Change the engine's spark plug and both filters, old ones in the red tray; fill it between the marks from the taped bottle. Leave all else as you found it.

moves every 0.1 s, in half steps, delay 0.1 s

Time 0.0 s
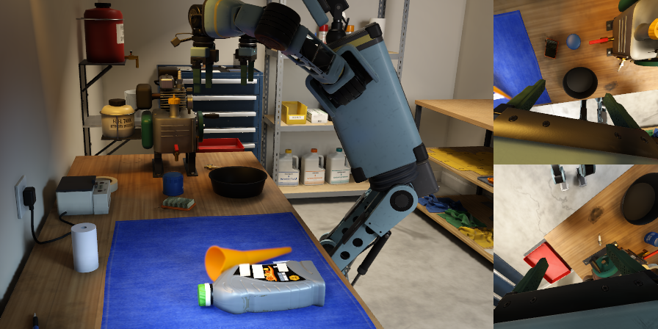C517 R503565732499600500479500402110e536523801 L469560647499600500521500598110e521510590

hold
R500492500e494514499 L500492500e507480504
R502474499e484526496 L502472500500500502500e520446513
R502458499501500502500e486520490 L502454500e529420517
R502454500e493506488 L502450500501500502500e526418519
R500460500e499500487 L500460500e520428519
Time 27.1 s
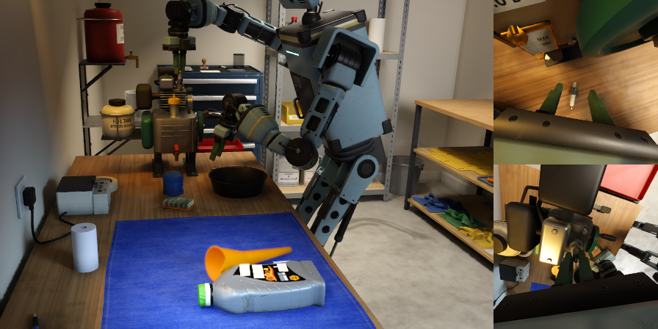C517 R443557717500600500577500564010e484508782 L475630703468594511531500595048e549613658

R498500500500476500500
R498500500500434500500
R498500500500404500500
R498500500500394500500
R498500500500392500500
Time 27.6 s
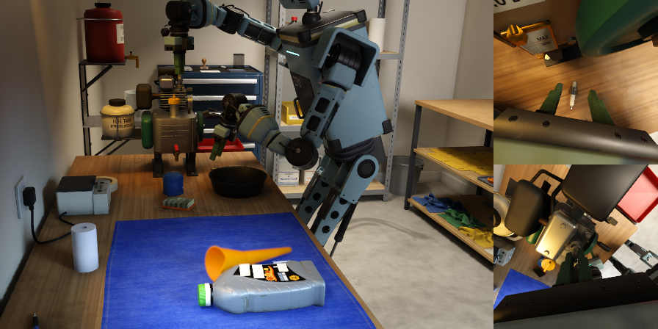C517 R443557717501600500544500590009e483509782 L475630703468594511531500595048e549613658

R499500498500392500500
R499500498500392500500
R499500498498392500500e500502502
R499500498498392500500
R499500496498394500500
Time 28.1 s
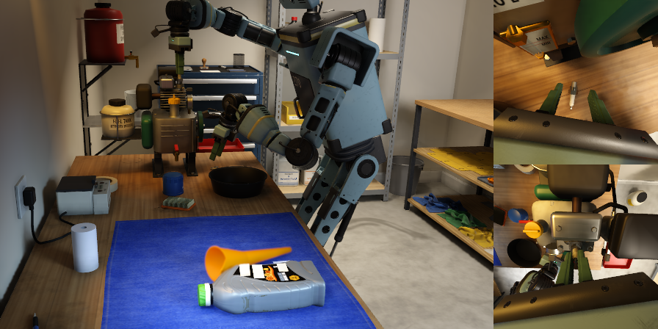C517 R443557717501600500448500585009e482511783 L475630703468594511531500595048e549613658

R499500496498392500500
R499500494498392500500
R499500494498392500500
R501500494498392500500
R501500494498392500500
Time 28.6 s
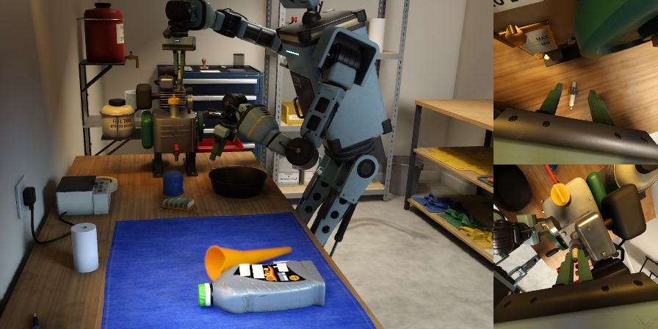C517 R443556717500600501400500502009e481514783 L475630703468594511531500595048e549613658

R501500494498390500500
R503500495498392500500
R503500495499392498500
R503500495499392498500
R503500495498390500500
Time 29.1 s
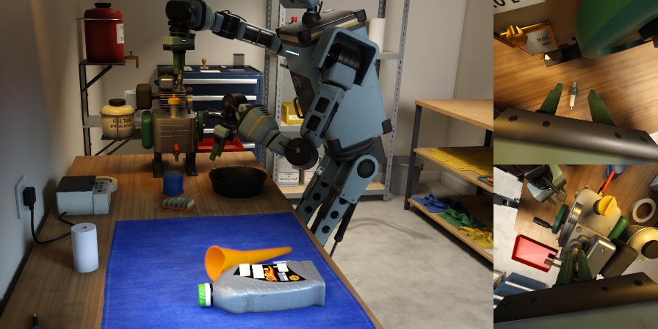C517 R442556717500600500444500417009e481516783 L474630703468594511531500595048e549613658

R505500495498392500500
R505500497499392498500
R505500497499390498500
R505500497500392498500
R505500497500416498500
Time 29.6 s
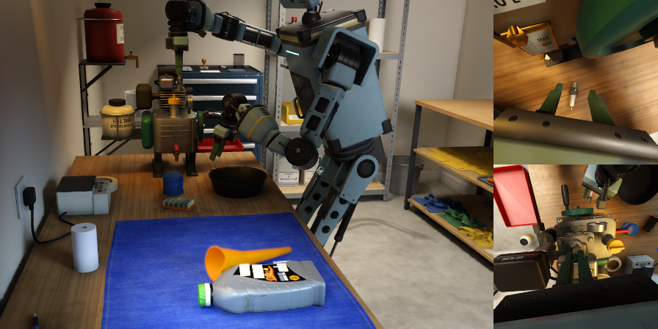C517 R442556717500600500541500409009e480518783 L474630703468594511531500595048e549613658

R504500499499458498500
hold
hold
R504500499500500500510
hold
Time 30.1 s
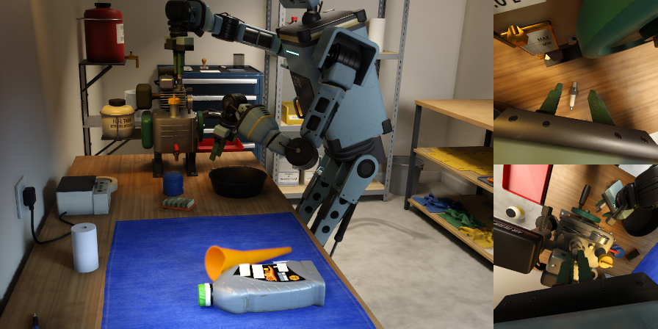C517 R442556717500600499572500430009e480518783 L474630703468594511531500595048e549613658

hold
hold
R500500500500506498500
R500500500500544498500
R500500500500584500500e500490498
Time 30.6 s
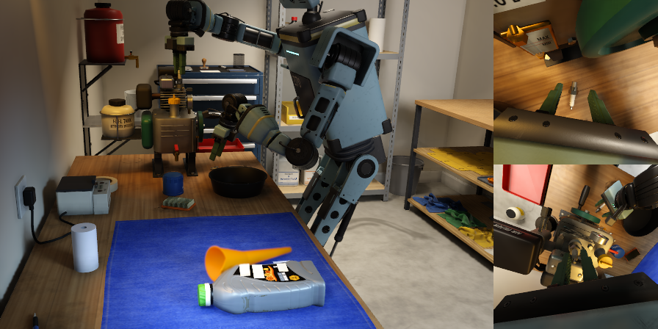C517 R443556717500600500571500429019e480518782 L474630703468594511531500595048e549613658

R500500500500602500500
R500500500500606500500
R500500500500608500500
R500500500500606500500
R500500500500606500500
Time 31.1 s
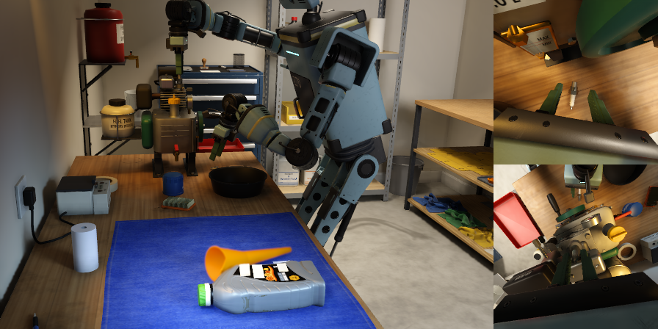C517 R443556717500600500487500401019e480516783 L474630703468594511531500595048e549613658

R500500500500606500500
R500500500500606500500
R500500500500606500500
R500500500502606500500e505486495
R500500500500606500500
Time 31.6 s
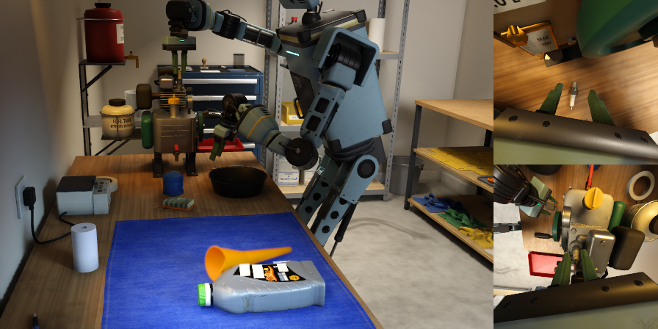C517 R443556717500600499410500457019e481515783 L474630703468594511531500595048e549613658

R500498500500608500500
R500500502500606500500
R500500500500606500500
R500500500500606500500
R500500500500606500500
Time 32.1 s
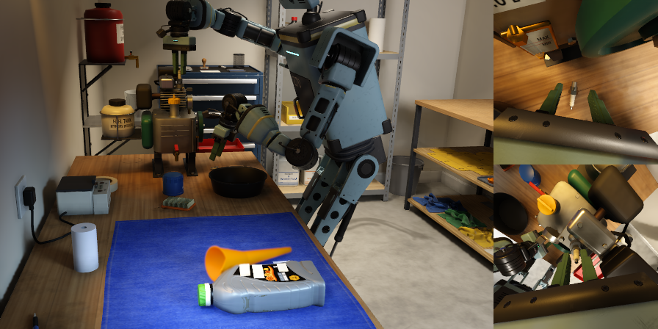C517 R443556717500600500416500554019e482513783 L474630703468594511531500595048e549613658

R500500500500608500500
R500498500500606500500
R500498500500606500500
R500500500500606500500
R500500500500606500500e507484497
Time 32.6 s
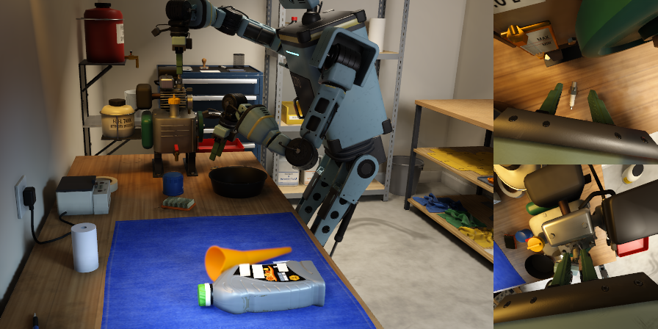C517 R443556717500600500500500600019e483510783 L474630703468594511531500595048e549613658

R500500500500606498500
R500500500500598500500
R498500500500562500500
R500500500
hold
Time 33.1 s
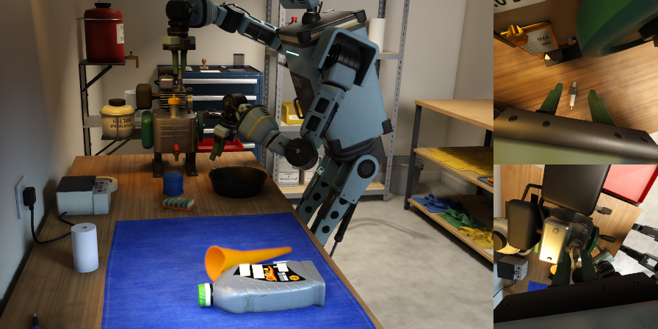C517 R443556717500600500576500565019e484508782 L475630703468594511531500595048e549613658

R500500500500500500481
hold
hold
hold
R500500500500492500500
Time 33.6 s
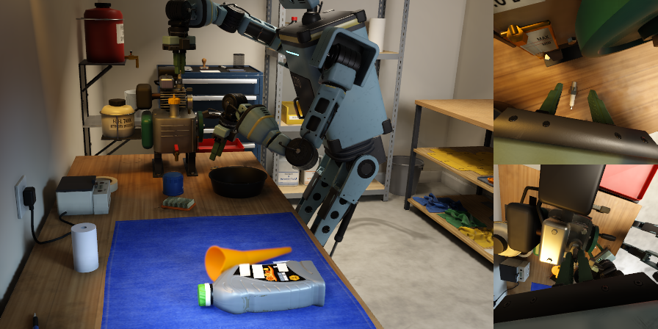C517 R443556717501600500577500563010e484508782 L475630703468594511531500595048e549613658

R500500500500454500500
R500500500500416500500
R498500500500398500500
R499500498500394500500
R499500498498394500500
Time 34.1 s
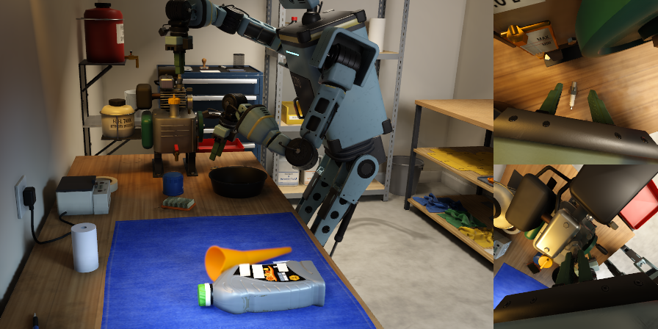C517 R443556717501600500534500594010e483509782 L475630703468594511531500595048e549613658

R499500498498394500500
R499500498500394500500
R499500498498392500500
R499500496498392500500
R499500496498394500500
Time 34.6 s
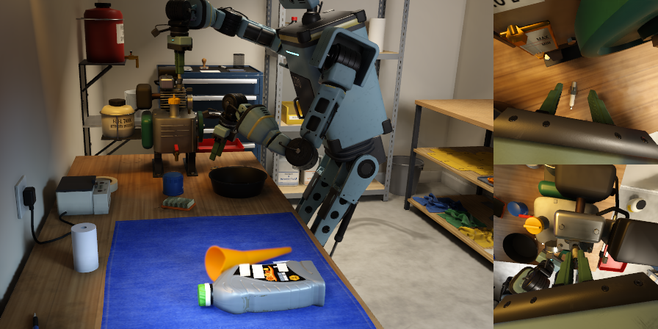C517 R443556717501600501439500579010e482512782 L475630703468594511531500595048e549613658

R499500496498394500500
R499500496498394500500e500500500
R501500494498394500500
R501500494498394500500
R501500494498392500500
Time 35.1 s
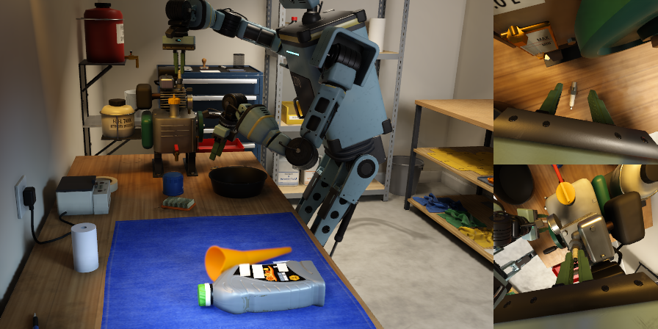C517 R443556717500600501400500492010e482513782 L474630703468594511531500595048e549613658

R501500494498394500500
R503500495499392498500
R503500495499392498500
R503502495499392498500
R503502495499392498500
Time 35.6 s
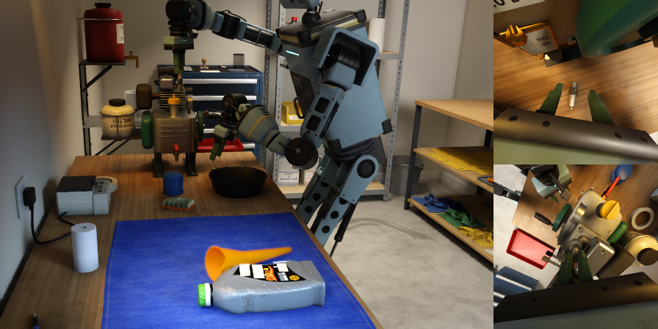C517 R442556717499600500454500411010e481516783 L474630703468594511531500595048e549613658

R505502497499394498500
R505502497499394498500
R505502497500392498500
R505502497500400498500
R505502497500438498500
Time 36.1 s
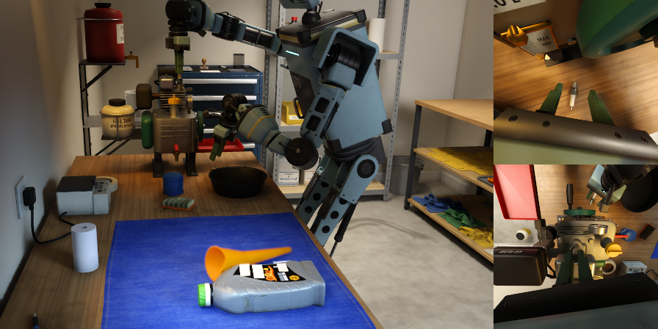C517 R442556717500600500551500414010e480517783 L474630703468594511531500595048e549613658

hold
R504502499500496498500
hold
hold
R504502499500500498510
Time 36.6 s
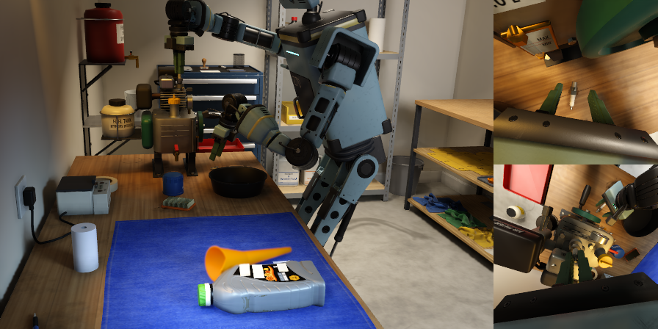C517 R442556717500600500572500431010e480518782 L474630703468594511531500595048e549613658

hold
hold
R500500500500502500500
R498500500500508500500
R500500500500546500500
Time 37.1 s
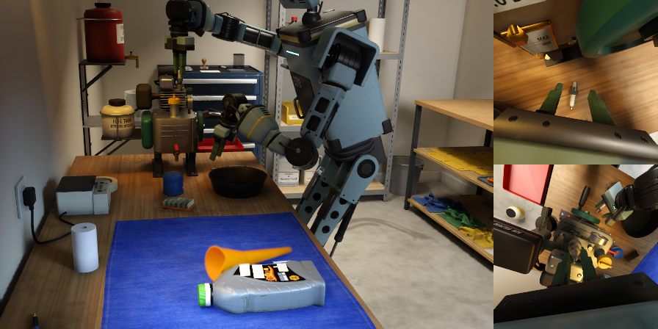C517 R443556717500600500572500431020e480518782 L475630703468594511531500595048e549613658

R500500500500586500500
R500500500500602500500
R500500500500606500500e502490500
R500500500500606500500
R500498500500606500500
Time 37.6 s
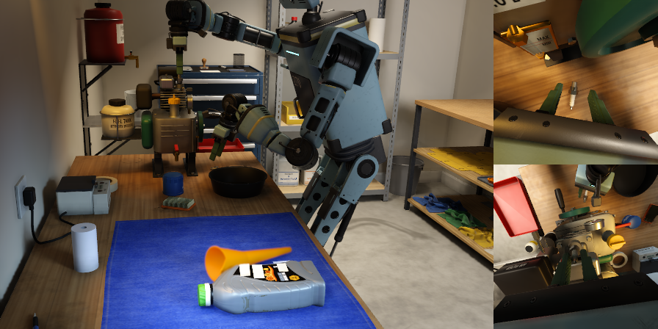C517 R443556717500600500507500400020e480517782 L474630703468594511531500595048e549613658

R500498500500606500500
R500500500500606500500
R500500500500606500500
R500500500500606500500
R500500500500606500500
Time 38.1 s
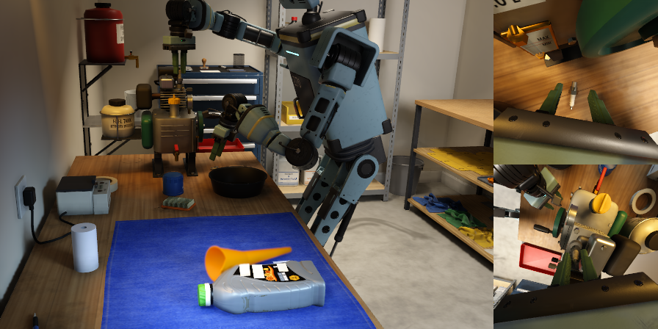C517 R443556717500600500420500440020e481515783 L474630703468594511531500595048e549613658

R500500500500606500500e504488501
R500500500500606500500
R500500500500606500500
R500500500500608500500
R500498500500608500500
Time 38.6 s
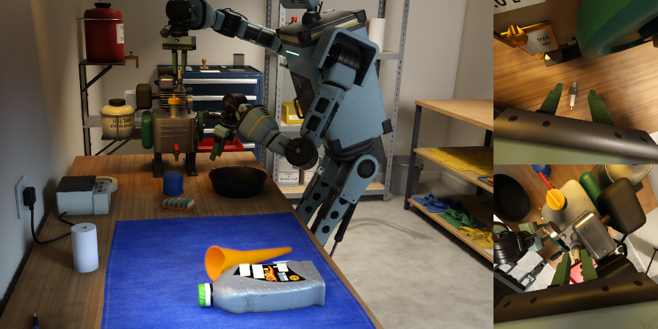C517 R443556717500600500406500535020e482513783 L475630703468594511531500595048e549613658

R500500500500606500500
R500500500500606500500
R500500500500606498500
R500500500500606498500
R500500500502606500500e509484498
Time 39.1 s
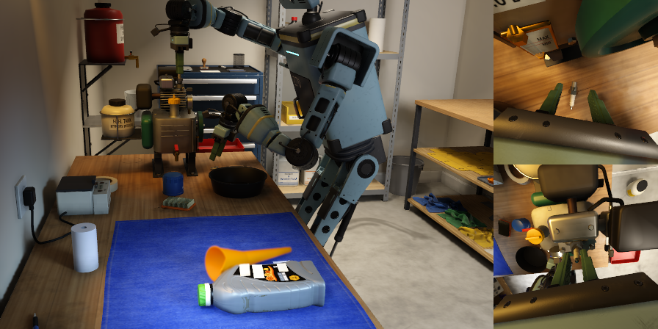C517 R443556717501600500481501598020e482511782 L474630703468594511531500595048e549613658

R500498500500606500500
R500498500500606500500
R500502502500600500500
R498500500500560500500
R500500500500520500500
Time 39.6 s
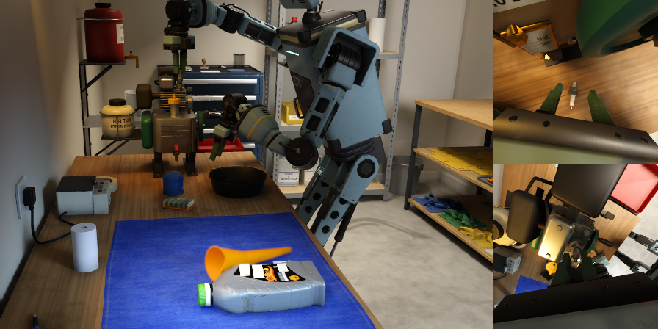C517 R443556717500600500571500570020e484508782 L475630703468594511531500595048e549613658

hold
R500500500500500500480
hold
hold
hold
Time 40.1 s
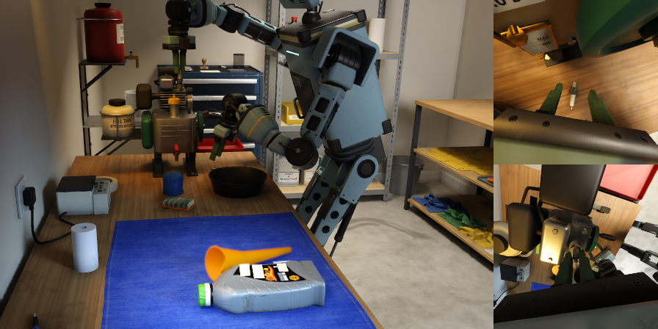C517 R443556717500600500577500563010e484508782 L475630703468594511531500595048e549613658

R500500500500492500500
R500500500500456500500
R500500500500416500500
R498500500500396500500
R499500498500394500500
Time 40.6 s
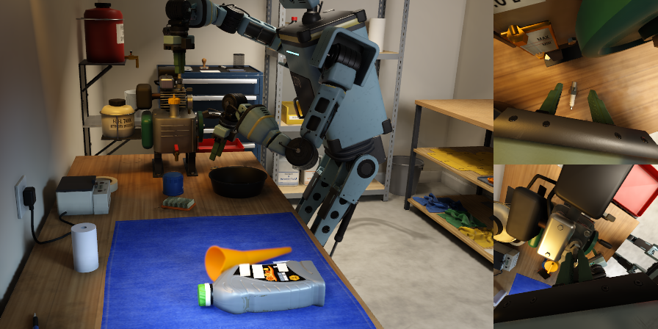C517 R443556717500600500552500585010e483509782 L474630703468594511531500595048e549613658

R499500498500394500500
R499500498500394500500
R499500498498394500500
R499500498498392500500
R499502496498394500500
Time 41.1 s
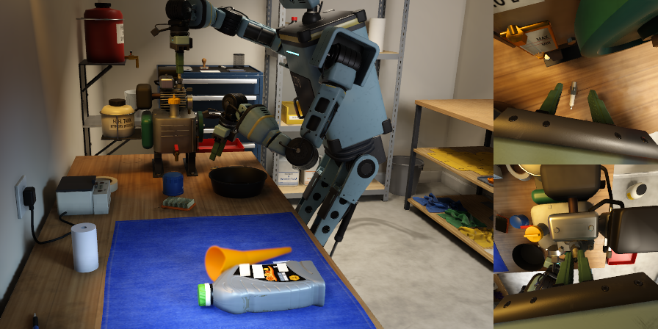C517 R443556717500600500457500590010e482512782 L475630703468594511531500595048e549613658

R499502496498394500500
R499502496498392500500
R501502496498394500500
R501502496498394500500
R501502494498392500500e499502498
